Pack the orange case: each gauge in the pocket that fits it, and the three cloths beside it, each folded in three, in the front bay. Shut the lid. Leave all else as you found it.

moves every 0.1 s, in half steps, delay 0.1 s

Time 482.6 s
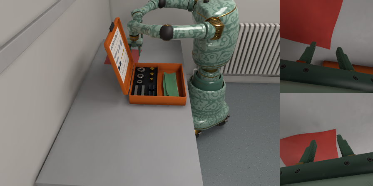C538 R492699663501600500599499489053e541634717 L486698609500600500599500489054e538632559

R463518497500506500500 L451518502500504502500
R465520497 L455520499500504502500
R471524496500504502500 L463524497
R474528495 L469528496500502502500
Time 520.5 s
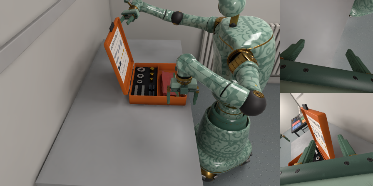C538 R471632591456527414416521550058e564638633 L546671444500600500600500494109e598631397

R489506478
R489506476500500500497
R491506473
R491506473500500500494
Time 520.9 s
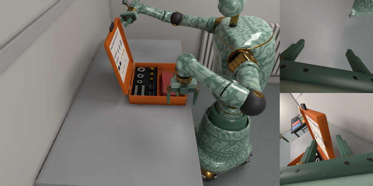C538 R468634586456527414416521549050e562638630 L546671444500600500600500494109e598631397

R489506478
R490504480500500500497
R492502483
R495502485
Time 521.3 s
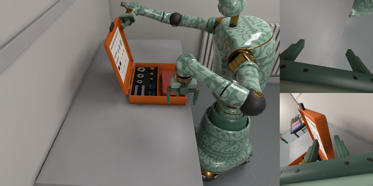C538 R466635582457527414416521549041e560638626 L546671444500600500600500494109e598631397

R498502490
R499500496
hold
hold
hold
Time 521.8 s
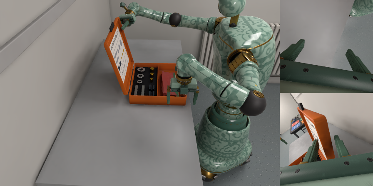C538 R465635580456527414416521549041e559638625 L546671444500600500600500494109e598631397

R502498500
R504498499500500502500
R508496498
R512496500499498504497
R516494501499496506500
R520494500500494508500
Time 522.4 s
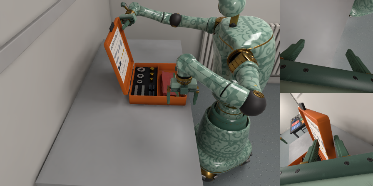C538 R466635580456526414415520549038e560639627 L546671444500600500600500494109e598631397

R524492499500494510500e509522516
R528492498500494510500
R530492498498492511500
R530492498498492513500
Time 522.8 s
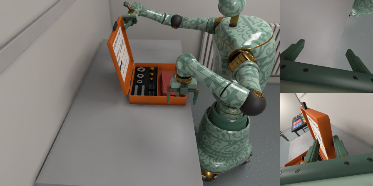C538 R471634579458523412412514546038e563644630 L546671444500600500600500494109e598631397

R532492498500492512500
R534494497500492512500
R532494498500490512500
R532496498500490512500
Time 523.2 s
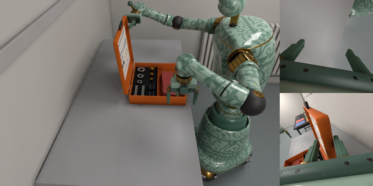C538 R477633579461519410409506541038e566647635 L546671444500600500600500494109e598631397

R532496498501492514500
R532498498500492512500
R532496498500492512500
R532498498500490512500
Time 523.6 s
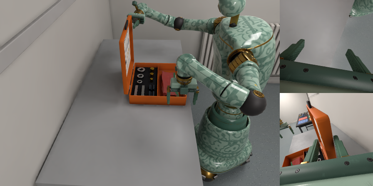C538 R483632579465516408406498535038e569651638 L546671444500600500600500494109e598631397

R532498498502490512500
R532500498502492512497
R530500498500492512500
R530502498500492512500
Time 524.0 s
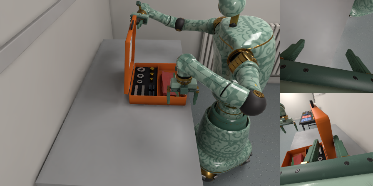C538 R490632578469515406405489529036e572653641 L546671444500600500600500494109e598631397

R530502498502492512500
R529502500502492512500
R526502499502492510500
R522502500502494508500
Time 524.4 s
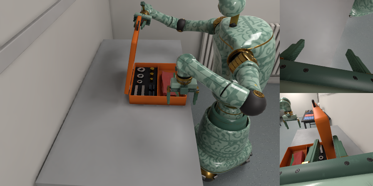C538 R496632578473513405405480524035e574656644 L546671444500600500600500494109e598631397

R516502499502496508500
R514502499501496506500
R510500500
R506498501500498502500
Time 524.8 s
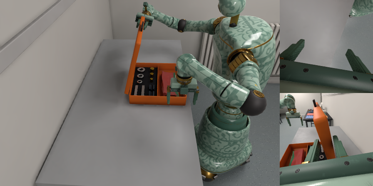C538 R499633577476513404405475520035e576657645 L546671444500600500600500494109e598631397

R504498499
hold
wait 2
R502500500
R506500501500500502500
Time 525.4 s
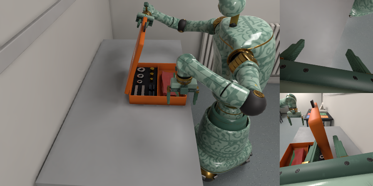C538 R500633577477513404405474519035e576657645 L546671444500600500600500494109e598631397

R510500500501498504500
R514502499501496506500
R518504498502496508500
R522506500502494508500
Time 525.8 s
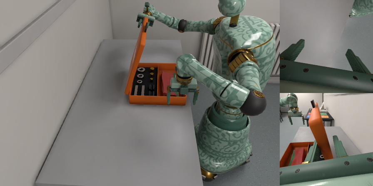C538 R502633577478513403406472518035e577658646 L546671444500600500600500494109e598631397

R525506501504494509500
R529508500504494511500
R534510497503494514500
R536512499503492516500
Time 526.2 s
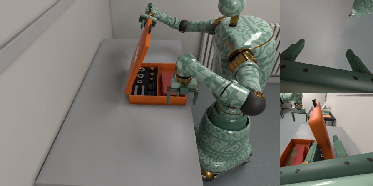C538 R507635577481514403407465514035e580659648 L546671444500600500600500494109e598631397

R538512498504494518500
R538514498504496518500
R540516498502496518500
R538518498502496518500
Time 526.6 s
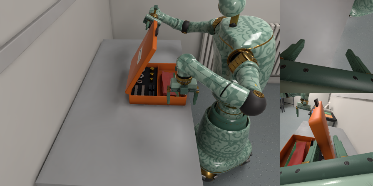C538 R515638577483514402412454509035e585662651 L546671444500600500600500494109e598631397

R538520498502498518500
R536522497502500518500
R536522497502500518500
R534522497502498518500
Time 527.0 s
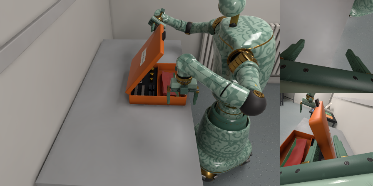C538 R522642576482513402419442508035e592666655 L546671444500600500600500494109e598631397

R534524497502498518500
R535526499502500518500
R533526500502500518500
R530526498502498518500
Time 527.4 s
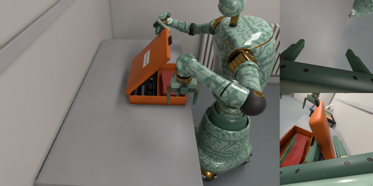C538 R530647576481511403427432506035e600670657 L546671444500600500600500494109e598631397

R530528498501498516500
R530530498500500518500
R528530498500500518500
R528530498502498518500
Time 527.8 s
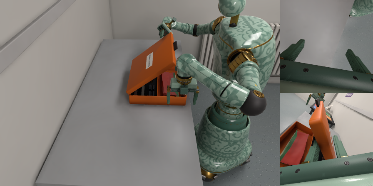C538 R536653575480509403437423506035e608673659 L546671444500600500600500494109e598631397

R526530497502498518497
R524532497502500518497
R524534499501500516500e532522496
R522534500501500516500
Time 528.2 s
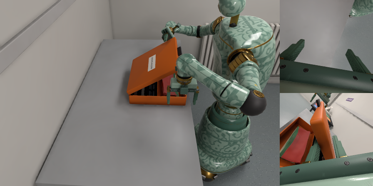C538 R542660575479508403448415505033e615676659 L546671444500600500600500494109e598631397

R522534498501498516500
R520532498501498516500
R516528499501500514500
R514524499501500514500
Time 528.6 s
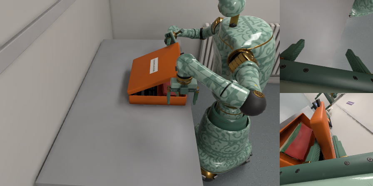C538 R546667575478506403458409503033e621680658 L546671444500600500600500494109e598631397

R512522500500500512500
R510520498500498508500
R508514498499500506500
R506510499501500506500
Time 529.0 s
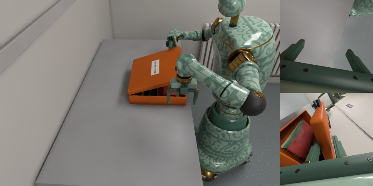C538 R549672574478505403466406503033e625683657 L546671444500600500600500494109e598631397

R504506499
R504504499500500502500
R502502500
hold
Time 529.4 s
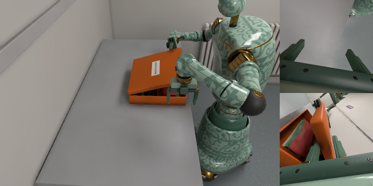C538 R549674574478505403469405503033e627683656 L546671444500600500600500494109e598631397

hold
R502500500
R502502500500500502500
R502504500
R504506501499500504500
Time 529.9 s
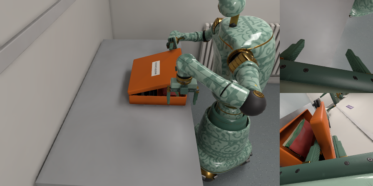C538 R550675574478505403470405502033e627684656 L546671444500600500600500494109e598631397

R504510501499500506500
R504514501501500506500
R506516501502500508500
R506520501500498510500
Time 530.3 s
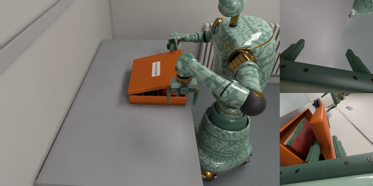C538 R550677574478504403473404502033e629685656 L546671444500600500600500494109e598631397

R509522502500498510500
R509524502500500510500
R509522502500500510500
R506522501502500510500
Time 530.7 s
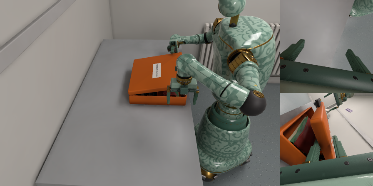C538 R552682575478503403480402502033e631687654 L546671444500600500600500494109e598631397

R506520501502500510500
R504520501500500510500
R504516501500500508500
R502512500501500506500
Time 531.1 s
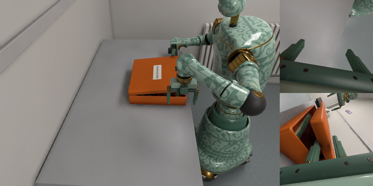C538 R553686575478502403488401501033e633689652 L546671444500600500600500494109e598631397

R502510500501500504500
R502508500501500504500
R502508500501500504500
R502508500
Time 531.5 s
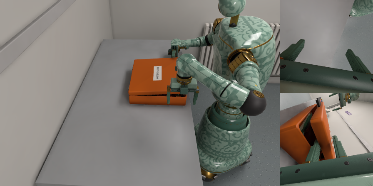C538 R553689575477501403491400501033e634690651 L546671444500600500600500494109e598631397

R502506500498498502500
R502502500
R502500500500500502500
hold
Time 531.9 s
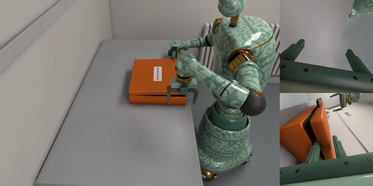C538 R554691575478501402493400501033e634691651 L546671444500600500600500494109e598631397

hold
R500496502
hold
R501498506
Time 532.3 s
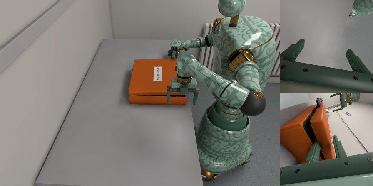C538 R554691575478501402494400500033e634691651 L546671444500600500600500494109e598631397

R504498509
R504498511
R504498511
R502498510
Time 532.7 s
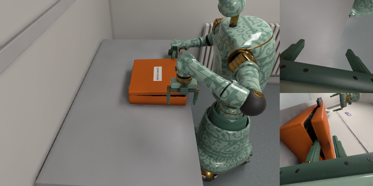C538 R554691576478501403494400500033e635690651 L546671444500600500600500494109e598631397

R502498510
R504498509
R504500509
R504498509
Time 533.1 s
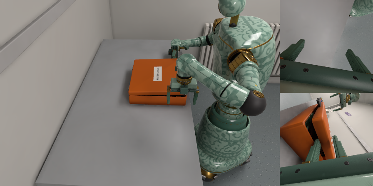C538 R554691578478501402494400500033e636689652 L546671444500600500600500494109e598631397

R502498510
R502498510
R502498510
R504498507
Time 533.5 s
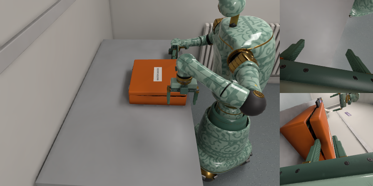C538 R555690580478501402494400500032e636689652 L546671444500600500600500494109e598631397

R503500505
hold
R500500500
hold
hold
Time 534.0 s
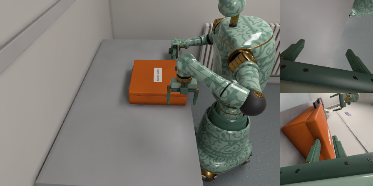C538 R555690581478501402494400500032e637688653 L546671444500600500600500494109e598631397

R500498502500500500503
R501498506500500500505
R502496512
R503494516500500500505
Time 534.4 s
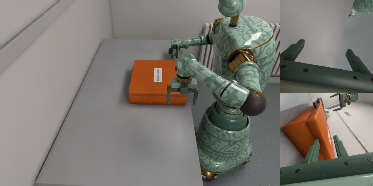C538 R555690582478501402494400500037e637688653 L546671444500600500600500494109e598631397

R502492522
R501490526500500500509
R500488533
R499486537500500500513
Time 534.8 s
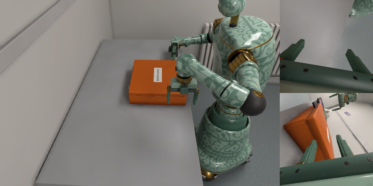C538 R555689587478501403494400500051e638686654 L546671444500600500600500494109e598631397

R498484539
R493480538500500500515
R490476539
R490476539498500500513
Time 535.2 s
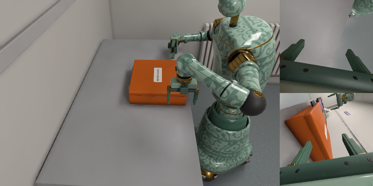C538 R554685595477501403493400500079e638682657 L546671444500600500600500494109e598631397

R490476539
R491480535500500500510
R490482531
R491484524500500500506
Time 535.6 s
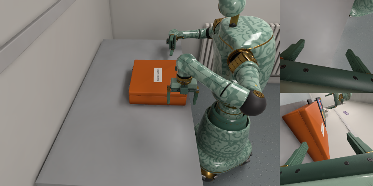C538 R552681603477501403493400500102e637679659 L546671444500600500600500494109e598631397

R494486520
R497490517
R498492511
R497494507
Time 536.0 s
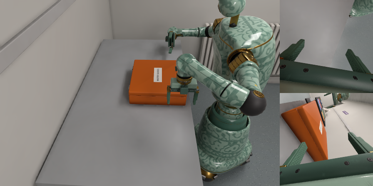C538 R551678607477501403493400501108e635677661 L546671444500600500600500494109e598631397

hold
hold
hold
hold
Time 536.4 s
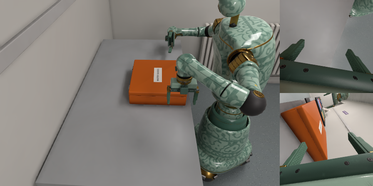C538 R550678608477501403493400501108e635676661 L546671444500600500600500494109e598631397

hold
hold
hold
hold
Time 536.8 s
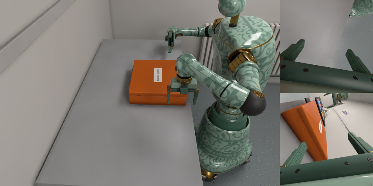C538 R550678608477501403493400501108e635676661 L546671444500600500600500494109e598631397

hold
hold
hold
hold
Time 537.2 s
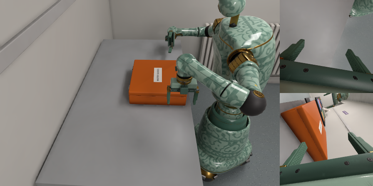C538 R550678608477501403493400501108e635676661 L546671444500600500600500494109e598631397

done
